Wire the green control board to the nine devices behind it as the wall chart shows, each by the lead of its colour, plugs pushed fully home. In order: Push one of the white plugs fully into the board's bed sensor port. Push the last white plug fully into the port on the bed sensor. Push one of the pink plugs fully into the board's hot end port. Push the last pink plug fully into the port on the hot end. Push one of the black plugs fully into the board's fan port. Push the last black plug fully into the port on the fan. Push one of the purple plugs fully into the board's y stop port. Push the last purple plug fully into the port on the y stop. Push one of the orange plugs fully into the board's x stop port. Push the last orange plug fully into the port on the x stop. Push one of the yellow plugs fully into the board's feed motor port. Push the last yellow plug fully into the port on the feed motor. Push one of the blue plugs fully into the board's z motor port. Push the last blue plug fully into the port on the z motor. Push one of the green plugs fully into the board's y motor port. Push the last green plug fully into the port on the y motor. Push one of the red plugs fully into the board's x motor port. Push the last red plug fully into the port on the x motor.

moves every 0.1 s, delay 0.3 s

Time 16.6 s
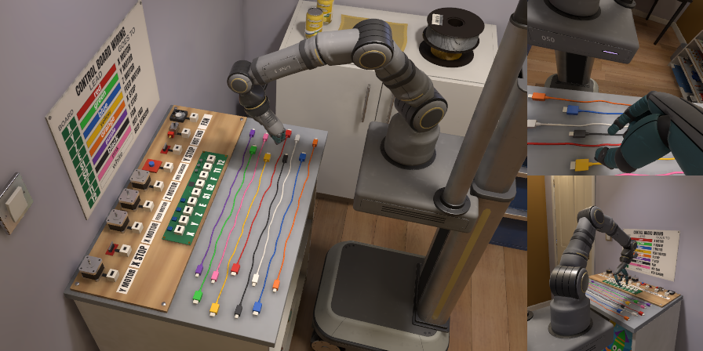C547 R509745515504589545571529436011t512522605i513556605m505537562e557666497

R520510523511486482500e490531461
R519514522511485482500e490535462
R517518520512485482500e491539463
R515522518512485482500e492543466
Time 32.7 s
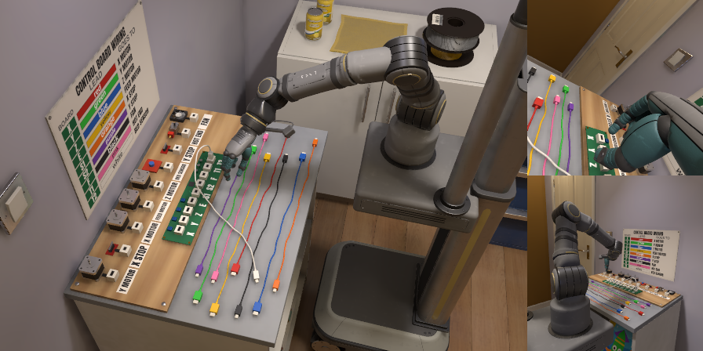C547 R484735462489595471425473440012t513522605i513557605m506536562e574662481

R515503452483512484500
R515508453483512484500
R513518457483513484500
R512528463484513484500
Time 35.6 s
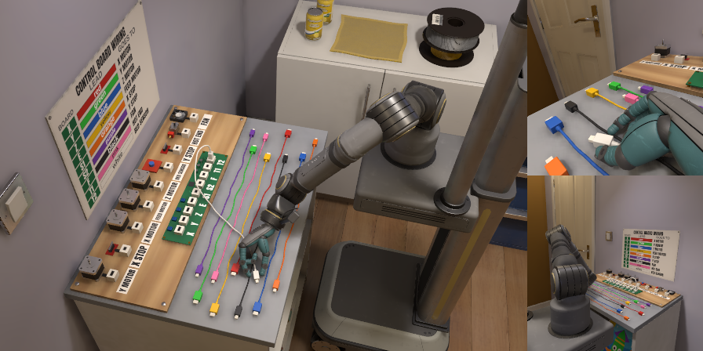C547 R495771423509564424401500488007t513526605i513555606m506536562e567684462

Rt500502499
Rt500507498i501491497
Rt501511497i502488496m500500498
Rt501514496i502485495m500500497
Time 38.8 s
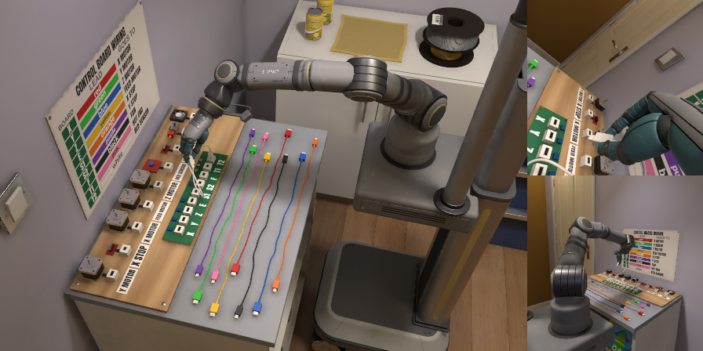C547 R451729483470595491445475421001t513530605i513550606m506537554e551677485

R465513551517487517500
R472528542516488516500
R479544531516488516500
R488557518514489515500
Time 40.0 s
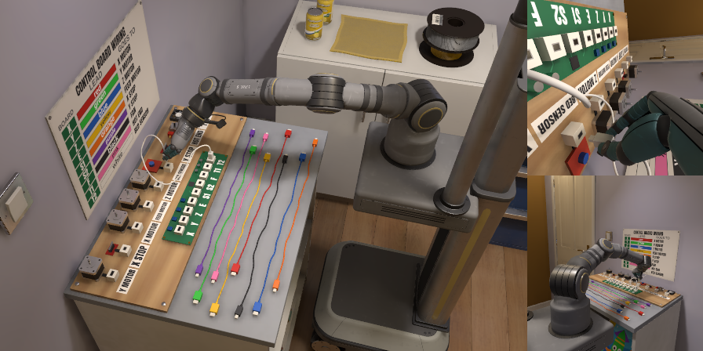C547 R434758506439578511476494403002t513529605i513550606m506537554e536698498

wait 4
R500499500
hold
hold
R502501500
R502503499501499500500e500503496
R502503499
hold
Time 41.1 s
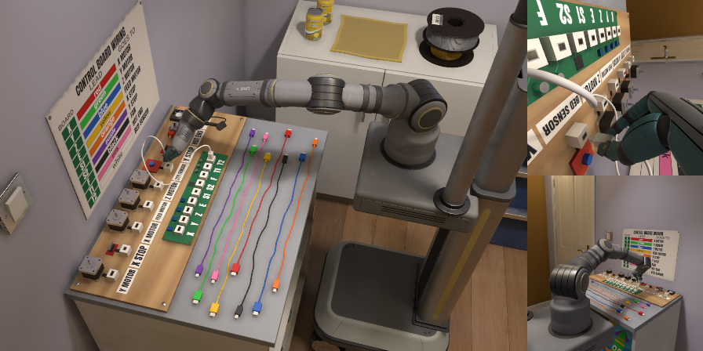C547 R434758506439578511475494403002t513529605i513550606m506537556e536698498

hold
hold
hold
R500501501500501500500t501508498
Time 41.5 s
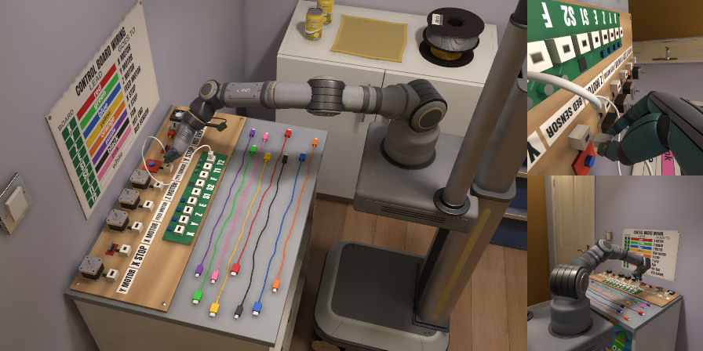C547 R435759506439578511476495403002t513529605i513550606m506537556e536699497

R500502501499501500500
R501504501498502500500
R501504501497506500500
R501503500497509501500
R500503501497503501500
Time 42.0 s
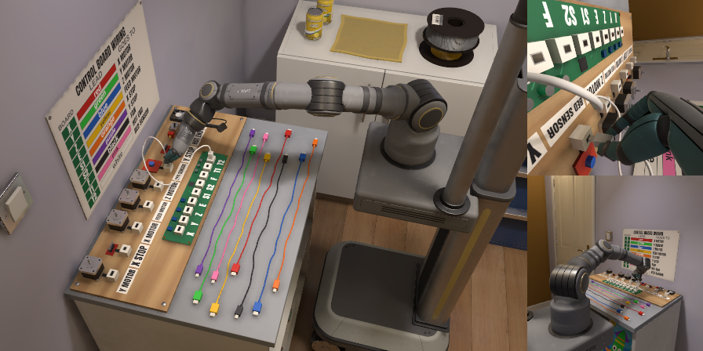C547 R435760506439578511475495403002t513529605i513550606m506537556e536699497

R500503503497494501500t502509497i502490497
R500503504498493501500t502511497i502489496m500500499
R500503503498498500500t503512497i502488496m500500498
R500502501498502500500t503513496i502487495
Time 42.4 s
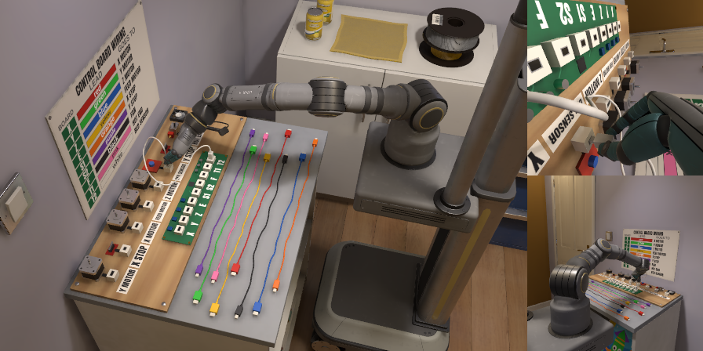C547 R435760506438578510473491404002t512530605i513550606m506537556e536699497

Rt503514495i502486495m500500498
R500502501t503515495i502485495
hold
hold
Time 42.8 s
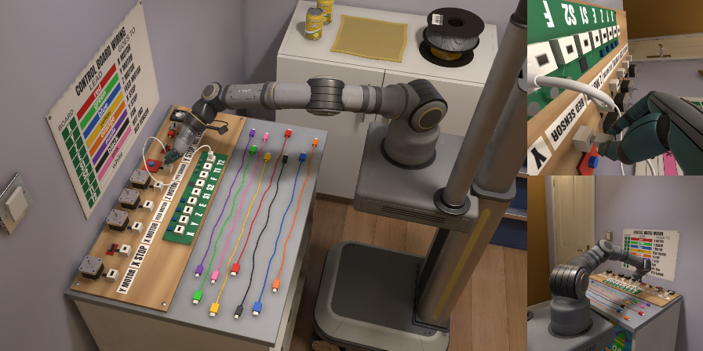C547 R435761506438578509473489404001t512530605i513550606m506537554e536699498

hold
R500503500499504500500t504515495i503484494
R500503500499507500500t504516494
R500504501498508500500i503483493
R500505501497506500500
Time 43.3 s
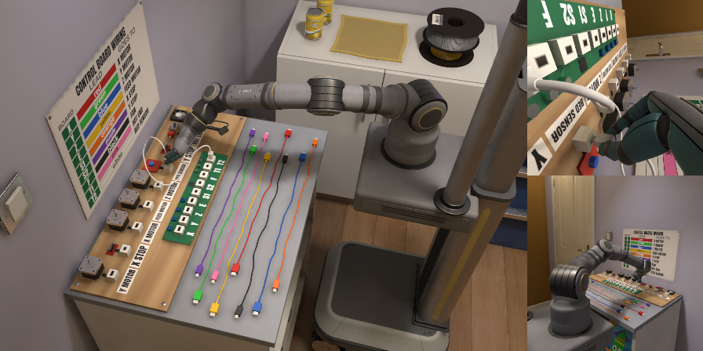C547 R435761506438578509472489405001t512530605i513550606m506537553e536699498

R500505502497502500500
R500505502497498500500
hold
R500505502499498500500
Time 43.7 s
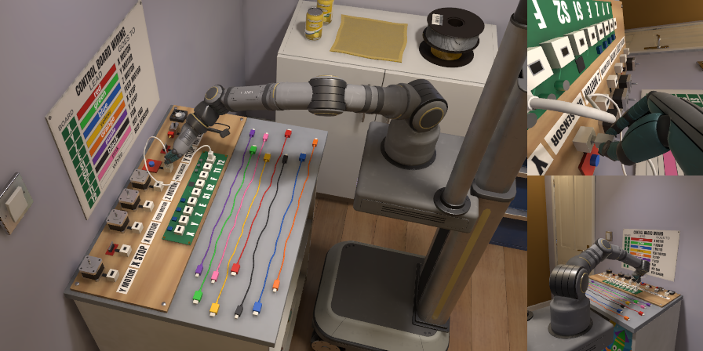C547 R435761506438578511466486407001t512530605i513550606m506537553e536698496

hold
hold
hold
R499505500501499499500
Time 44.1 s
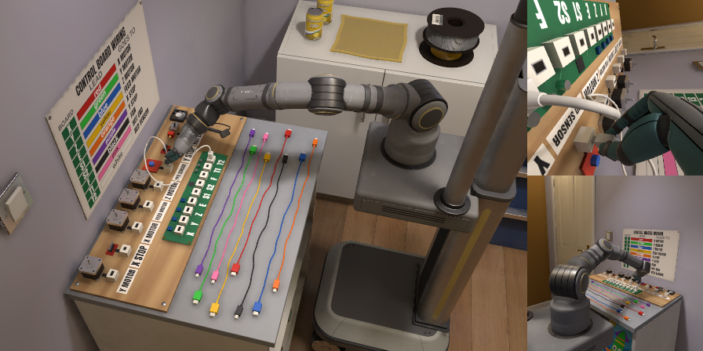C547 R435761506437577508468484407001t512530605i513550606m506537553e536698497

hold
R499506500501500499500
R499506501
R499506501500499499500
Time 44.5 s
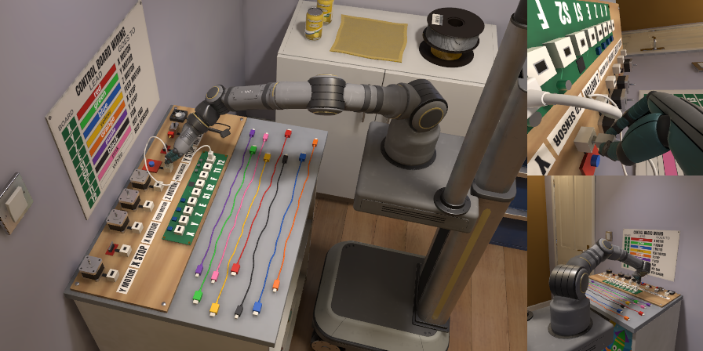C547 R435761506437577508468484406001t511530605i513550606m506537553e536698497

R499507501500496500500t506516494i503484494
hold
hold
R500505501500498499500
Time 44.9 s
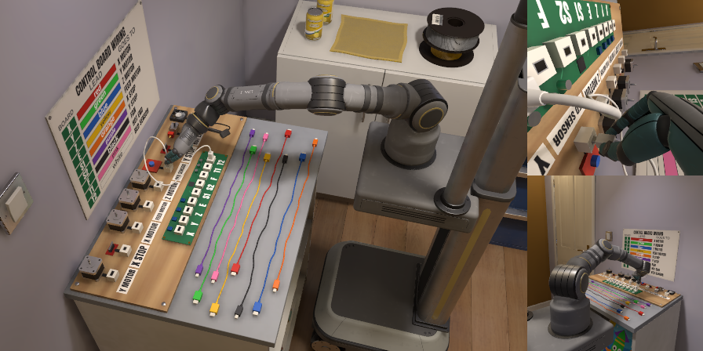C547 R435761506437577508470485406001t511530605i513550606m506537553e536699498

R500505501
hold
hold
R499507502498500500500t507518493i503481492
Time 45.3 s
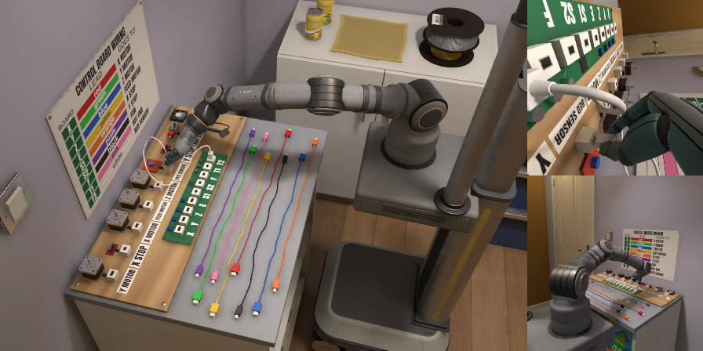C547 R435762506437577506472485405001t511531604i514550606m506537553e536699499

R499508502497500500500t508521491i504478490
R499509502t508522491i504477490
R498510502498500500500
hold
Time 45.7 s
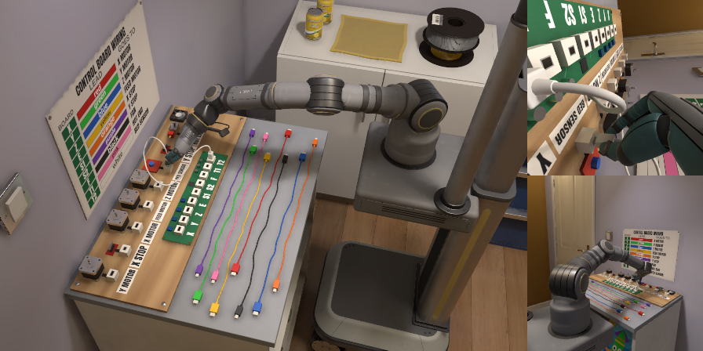C547 R435762506436577505472483405000t512531604i513550606m506537553e535700499

hold
R500507501
hold
hold
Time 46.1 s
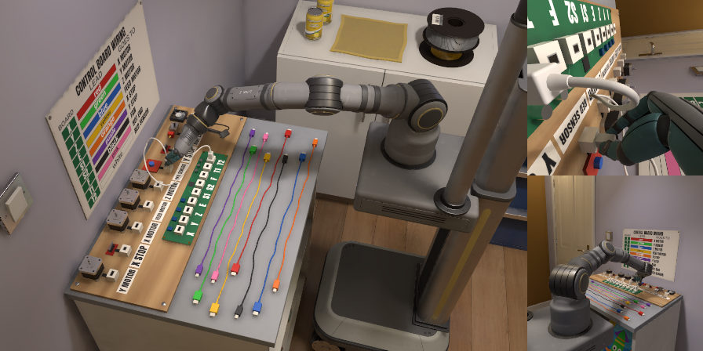C547 R435763506436577504473481406000t512531604i513550606m506537553e535700500

hold
R499503499506498498500t507520492i504479491
R499500498511497496500t506514495i503484494
R499500497511497496500t502505499i501495499
Rt500499500i500501500
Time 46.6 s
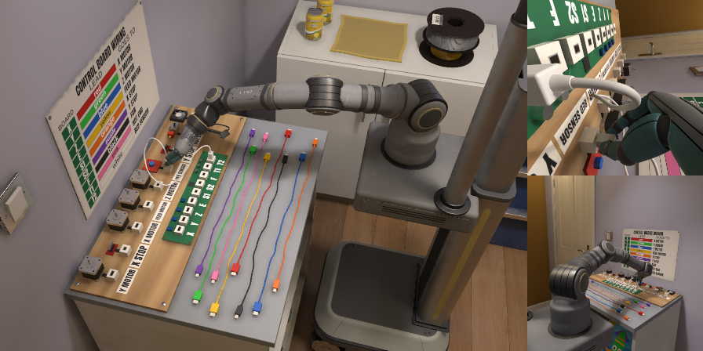C547 R435763506436577504473482405000t512531604i513550606m506537553e535700500

R499501499
Rt500499500i500502500
Rt500499500i499503500
Rt500498500i499504500
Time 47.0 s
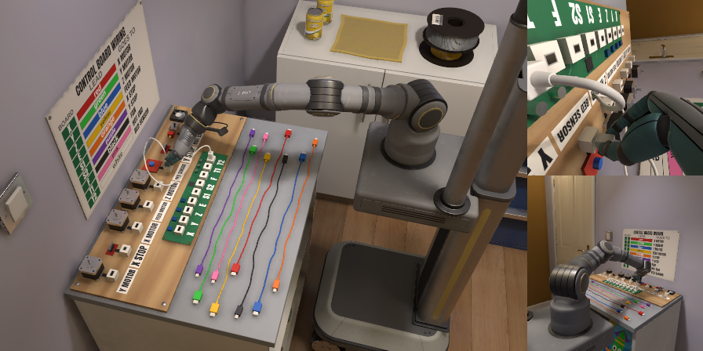C547 R435762506438578510475492404003t512529605i513551606m506537553e535700498

Rt500498499
Ri500501500
hold
R502498500m500500501
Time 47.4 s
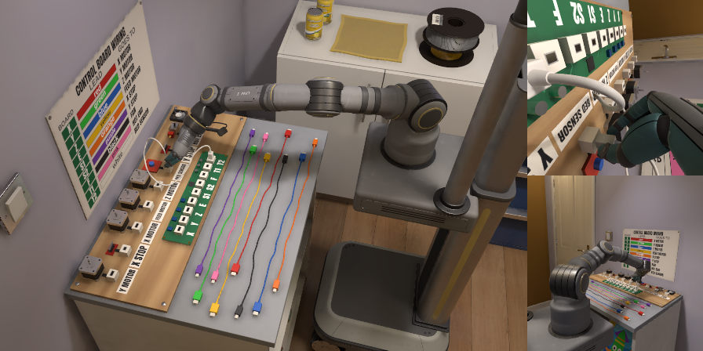C547 R435763506439578510475493403007t511526605i512555606m506537553e535700498

R511487499501499499500t501500500i500499499m500500503
R521475497502497498500t501497500i500501499
R529468497505493493500i500502499m499499506
R531467499508489488500i500502500m499500504
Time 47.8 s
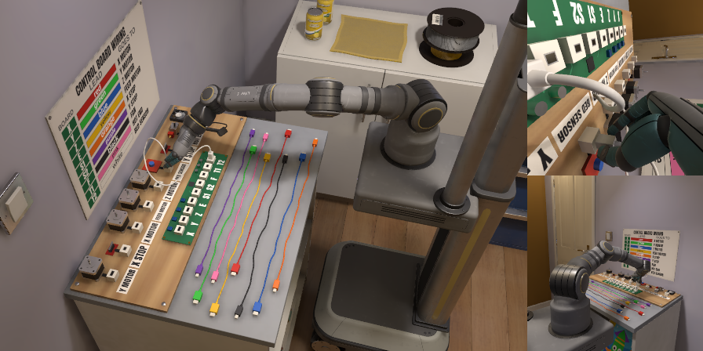C547 R435762505439578510475493403008t512526604i513555606m506537554e536699497

R531469502510486484500m499501503
R531471505511485482500m500501503
R532472506512484481500m500500502
R533473507512484481500m500500502
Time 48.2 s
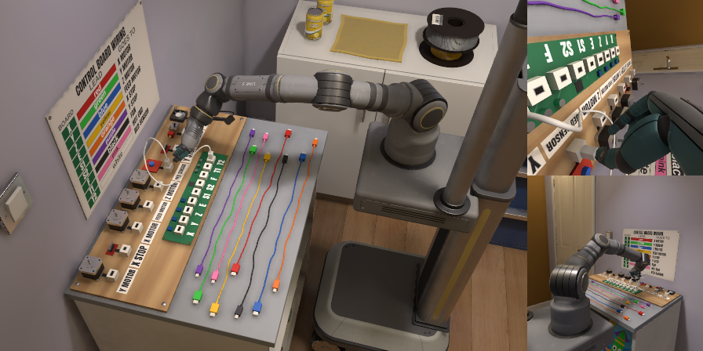C547 R444753504445583510484501401012t512523604i513557605m505537559e539691494

R534476509512484481500e500499502
R535479510512484481500m500500501
R536483512512484481500
R537486514512483481500
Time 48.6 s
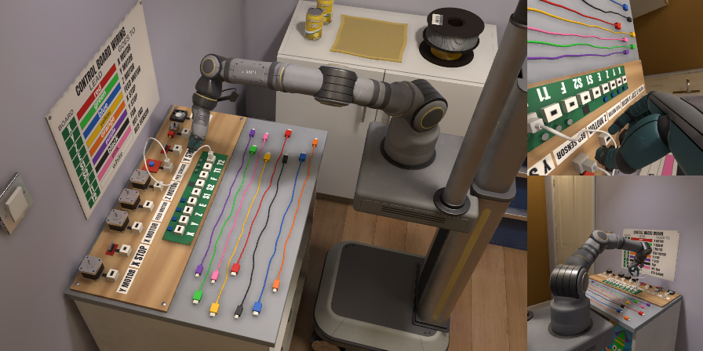C547 R456744506462592513505516401012t512523604i513557605m505537561e540688494

R537490516513483481500m500500501
R537493517513484481500
R537496518513484480500
R537498518512484480500
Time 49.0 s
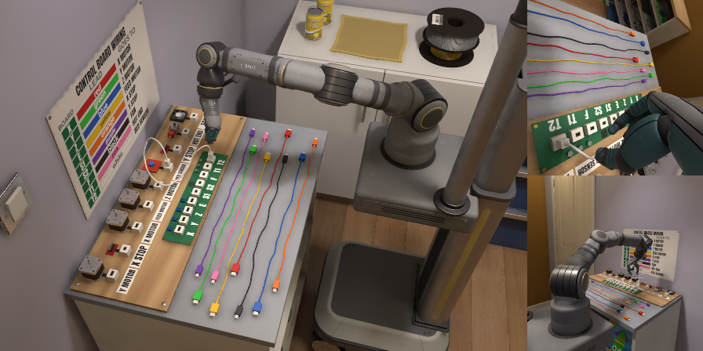C547 R466740510476595519524525406012t512523604i513557605m505537562e540688495

R537499519512484480500e500502497
R537500519512484481500e502499494
R538500518512483481500
R538500518512483481500
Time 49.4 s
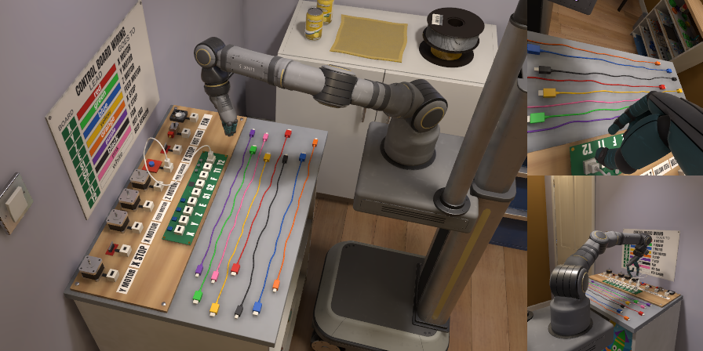C547 R478739515491595528545529416012t512523604i513557605m505537562e540689494

R538500518512483481500
R537501519513484481500
R536504519513484481500
R534509519513484481500
